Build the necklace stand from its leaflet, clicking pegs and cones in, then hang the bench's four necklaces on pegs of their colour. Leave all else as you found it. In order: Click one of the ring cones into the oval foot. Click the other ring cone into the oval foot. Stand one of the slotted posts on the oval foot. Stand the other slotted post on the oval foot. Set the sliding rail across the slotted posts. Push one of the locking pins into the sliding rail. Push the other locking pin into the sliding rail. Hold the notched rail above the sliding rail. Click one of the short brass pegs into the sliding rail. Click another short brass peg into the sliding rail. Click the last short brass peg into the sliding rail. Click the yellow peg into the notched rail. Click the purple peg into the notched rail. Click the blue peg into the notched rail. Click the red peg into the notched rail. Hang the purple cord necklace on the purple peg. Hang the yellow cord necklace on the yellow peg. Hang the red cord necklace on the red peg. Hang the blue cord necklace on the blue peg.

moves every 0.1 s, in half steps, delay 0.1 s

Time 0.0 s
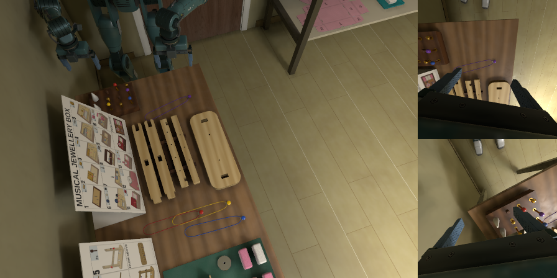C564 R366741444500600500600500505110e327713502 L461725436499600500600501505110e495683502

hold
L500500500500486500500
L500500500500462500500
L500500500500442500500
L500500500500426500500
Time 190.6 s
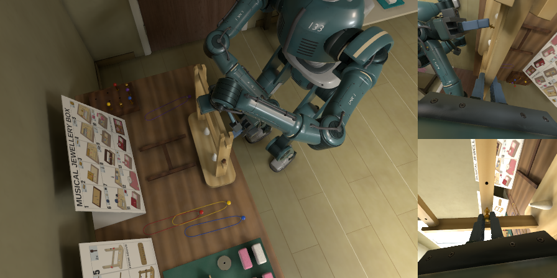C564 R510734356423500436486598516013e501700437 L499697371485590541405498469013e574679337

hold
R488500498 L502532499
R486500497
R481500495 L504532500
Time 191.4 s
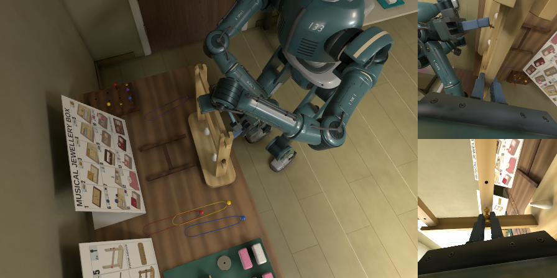C564 R510734356424501435487598517013e501700437 L499697371485590541405497470013e575679337

R455500501
R461502498
R460504497
hold
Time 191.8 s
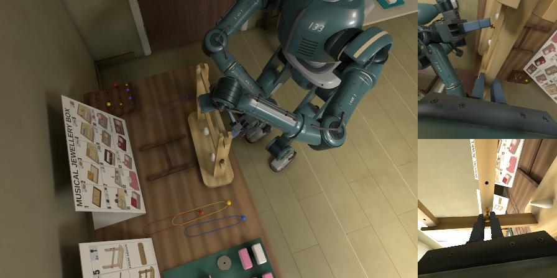C564 R508734355425501434486598516013e500700438 L499697372485590541404497471014e575679337

R463498500
hold
hold
hold
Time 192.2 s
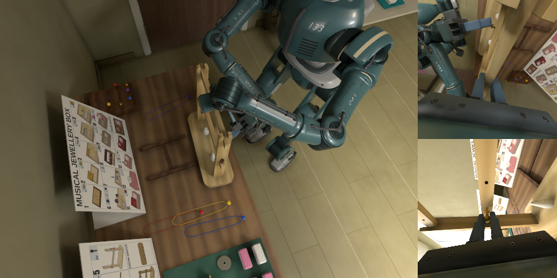C564 R508734355425501434486598516013e500700438 L499697372485590541404497471014e575679337

R473500502 L503532497
R480498504 L500532496
R477498503
R473498498 L505534496
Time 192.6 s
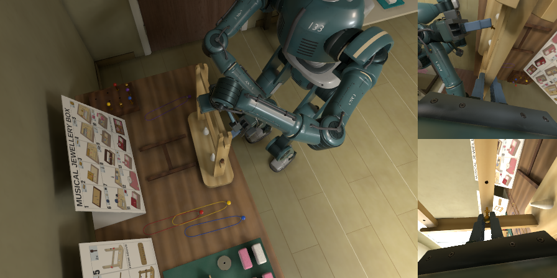C564 R508734356424501435487598517013e500700438 L499697372485590541404498471014e574679337

R466496496 L506534498
R458496497 L508534499
R454496499
R453498501
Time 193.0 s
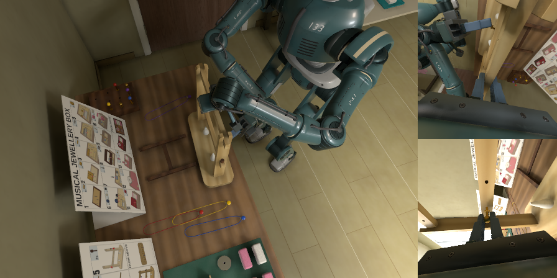C564 R508734355425501434487598517013e500700438 L499697372485590541404497471014e574679337

R454500499
R456502498
R456500498
R454498499
